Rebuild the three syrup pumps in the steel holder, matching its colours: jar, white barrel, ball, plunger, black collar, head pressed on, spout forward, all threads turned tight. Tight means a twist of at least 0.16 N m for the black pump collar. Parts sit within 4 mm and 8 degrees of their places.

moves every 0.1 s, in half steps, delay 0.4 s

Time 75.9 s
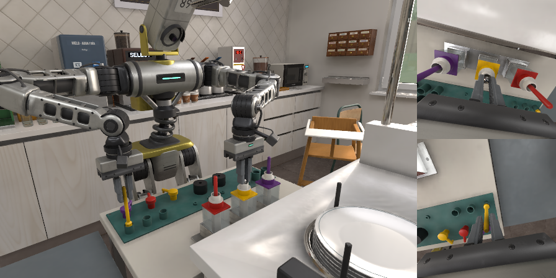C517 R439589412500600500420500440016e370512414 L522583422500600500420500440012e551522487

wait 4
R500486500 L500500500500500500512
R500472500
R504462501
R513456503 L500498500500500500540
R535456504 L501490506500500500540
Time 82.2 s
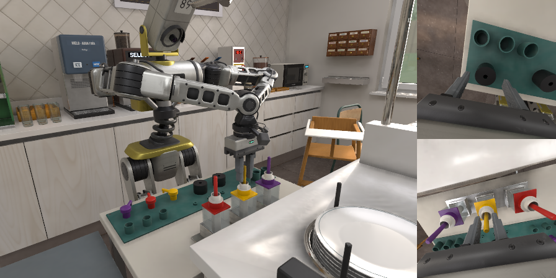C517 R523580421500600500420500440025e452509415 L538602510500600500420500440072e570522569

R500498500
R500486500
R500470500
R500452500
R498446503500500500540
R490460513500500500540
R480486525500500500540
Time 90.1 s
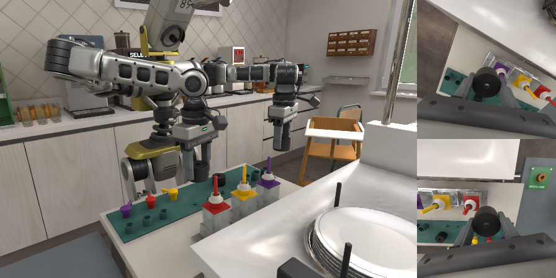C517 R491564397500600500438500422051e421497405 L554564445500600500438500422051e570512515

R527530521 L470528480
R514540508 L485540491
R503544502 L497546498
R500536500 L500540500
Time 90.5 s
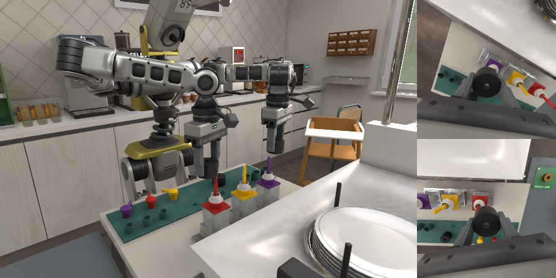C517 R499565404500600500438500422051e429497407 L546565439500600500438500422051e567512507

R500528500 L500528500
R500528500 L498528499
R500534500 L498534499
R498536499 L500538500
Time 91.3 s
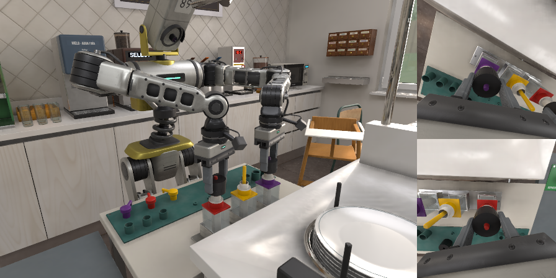C517 R502580405500600500438500422051e433505406 L543581437500600500438500422051e565520505

hold
hold
R500504500500526500500
R501504498500554500500
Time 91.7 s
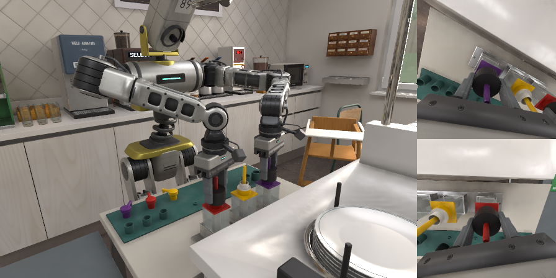C517 R502586405500600500438500422051e434506406 L543586437500600500438500422051e565521505

R501504498500580500500
R501504498500596500500
R501502498500604500500
R501502498500604500500e505486504 L500506500500504500500
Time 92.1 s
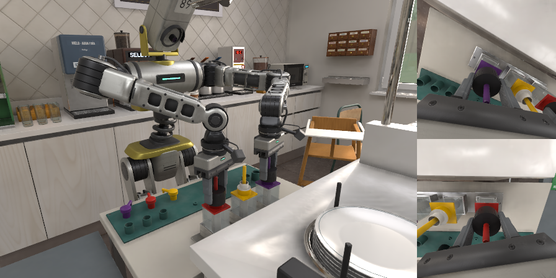C517 R502586405500600500428500430051e434506406 L543586437500600500438500422051e565521505

R501504498500604500500 L500506500500526500500
R501504498500604500500 L500506500500552500500
R501504498500604500500 L500506500500578500500
R501504498500604500500 L500506500500596500500e502496504
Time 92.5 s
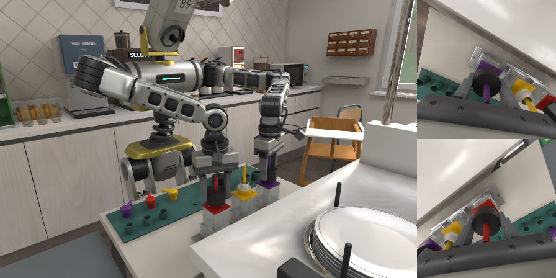C517 R502586405500600500400500493051e434505407 L543586437500600500438500422051e565521505

R500504500500604500500 L500506500500604500500
R500504500500604500500e506486505 L500504500500606500500
R501504498500604500500 L500504500500606500500
R501504498500604500500 L500504500500606500500
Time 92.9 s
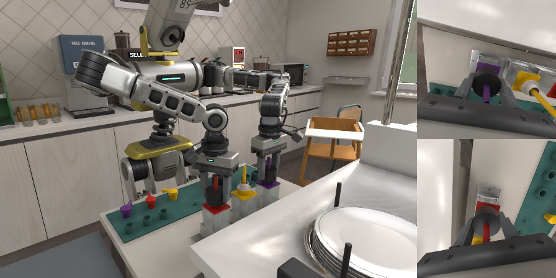C517 R502586405500600500423500564051e435503407 L543586437500600500410500455051e565521505

R501504498500604500500 L500504500500606500500e500498500
R501502498500604500500 L500504500500606500500
R500502500500604500500 L500504500500606500500
R500502500500604500500e500502500 L500504500500606500500e500496500
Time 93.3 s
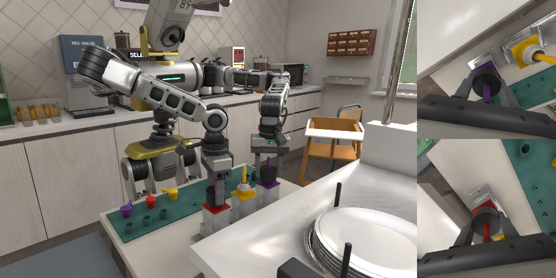C517 R502586405500600500490500599051e437500408 L543586437500600500405500531051e565521505

R501502498500604500500 L500504500500606500500
R501502498500604500500 L500506500500604500500
R501502498500604500500e497506498 L500506500500604500500
R501502498500604500500 L499504502500606500500
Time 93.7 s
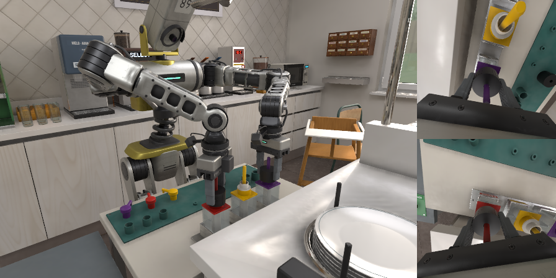C517 R502586405500600500569500572051e437499409 L543586437500600500463500593051e565520505

R501502498500604500500 L499504502500606500500e500494497
R500504500498606499500e498502499 L500504500500604500500
R500504500498606499500 L500504500500604500500
R501504498500600500500 L500504500500604500500
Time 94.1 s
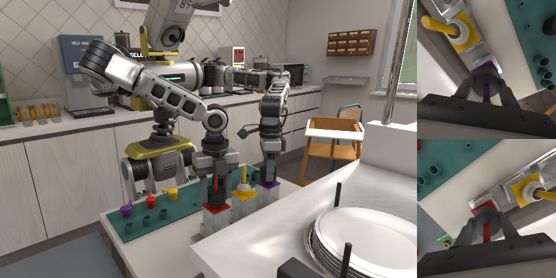C517 R502586405500600500600500503051e437499409 L543586437500600500539500592051e565520505

R501502498500586500500 L499504502500590500500
R501502498500566500513 L500504500500568500513
R501500498500538500500 L500502500500538500500
R500498500500508500500 L500500500500510500500
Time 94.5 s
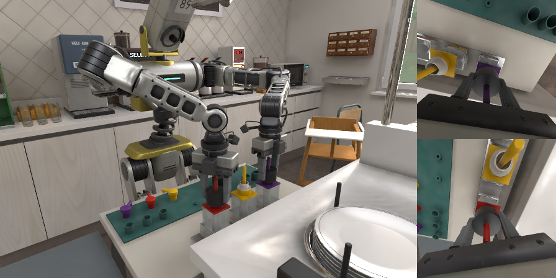C517 R502586405500600500580500439051e438498409 L543586437500600500588500548051e565519504

R499498502500476500500 L500496500500476500500e500494500
R500498500500450500500 L502498501500446500500
R500500500500428500500 L500500500500418500500
R500502500500410500500 L500502500500400500500e500500500
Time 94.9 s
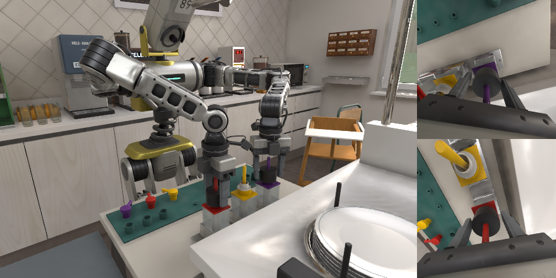C517 R502586405500600500549500413064e438497410 L543587437500600500600500508064e565520504

R500502500500402500500 L500500500500394500500
R500500500501400498500 L500500500500394500500
R500500500500400500500 L500500500500394500500e500500500
R500500500500402500500 L500500500500394500500
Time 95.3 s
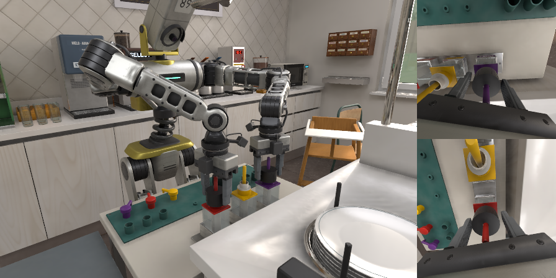C517 R502586405500600500581500441064e437499409 L543586437500600500586500552064e565519505

R500500500500400500500 L500500500500392500500
R500500500500400500500 L499500502500392500500e500502500
R500500500500400500500 L500500500500394500500
R500500500500402500500 L500500500500394500500e500500500
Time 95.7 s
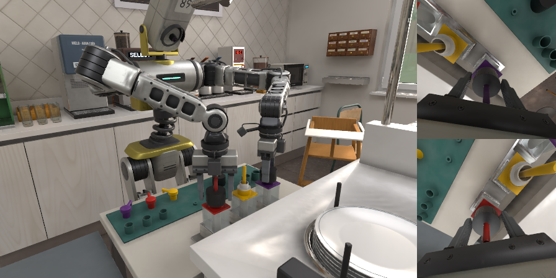C517 R502586405500600500598500520064e436502408 L543586437500600500514500599064e565519505

R500500500500402500500 L500500500500392500500
R500500500500400500500 L500500500500392500500
R500500500500400500500e498504499 L500500500500392500500e500500497
R500500500500400500500 L500500500500392500500
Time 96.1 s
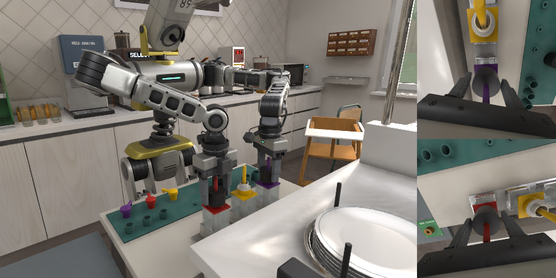C517 R502586405500600500566500575064e435504407 L543586437500600500447500585064e565520505

R500500500500402500500 L500500500500394500500
R500500500500402500500 L500502500499394502500e500504500
R500502500500400500500 L502500501500394500500
R500500500500400500500 L500498500500394500500
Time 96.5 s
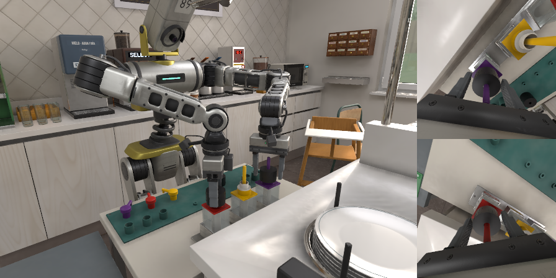C517 R502586405500600500489500599064e434506407 L543586437500600500401500511064e565520505

R500500500500400500500 L500500500500392500500e500502500
R500500500500400500500 L500500500500392500500
R500500500500400500500 L500500500500392500500
R500500500500400500500e500502500 L500500500500394500500e500500500
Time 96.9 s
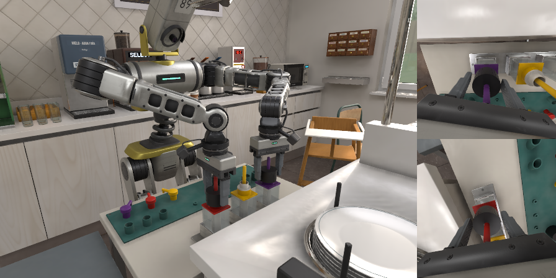C517 R502586405500600500425500566064e433508406 L543586437500600500422500437064e565521505

R500502500502402501500 L500502500500394500500
R500500500500404500500 L500500500500396500500
R500500500500418500500 L500500500500410500500
R500500500500436500500 L500500500500430500500e500500500
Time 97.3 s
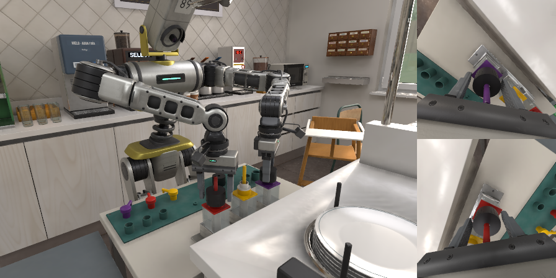C517 R502586405501600500400501507064e433509406 L543586437500600500481500402064e565522505

R500500500500464500500 L500500500500460500500
hold
L498500499500498500500
hold
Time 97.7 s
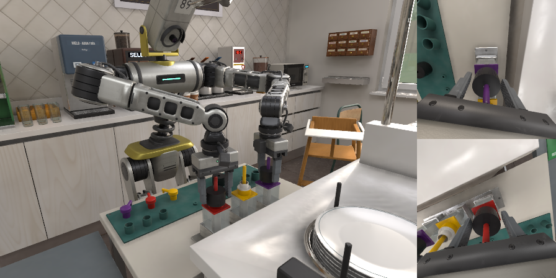C517 R502586405500600500416500445064e432510406 L543586437500600500549500413064e565523505

L500500500
R500500500500500500483 L502500501500500500483
hold
hold
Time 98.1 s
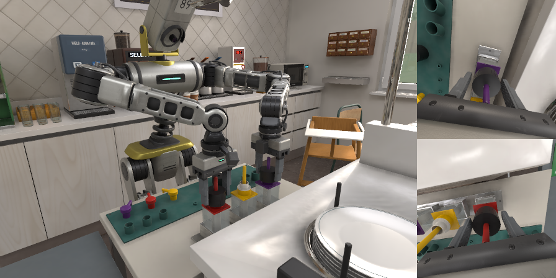C517 R502586405500600500423500437064e432510406 L543586437500600500559500420064e565522505

hold
R500500500500504500500 L500500500500506500500
R500500500500524500500 L500502500500528500500
R500500500500550500500 L497502500500554500500
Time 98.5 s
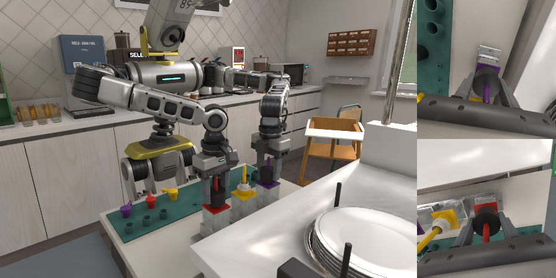C517 R502586405500600500423500437052e432510406 L543586437500600500559500420051e565522505

R500502500500574500500 L497502500500580500500
R500502500500590500500e504490501 L500502500500598500500e502494501
R500502500500598500500 L500502500499606502500
R501502498500600500500 L500502500500606500500
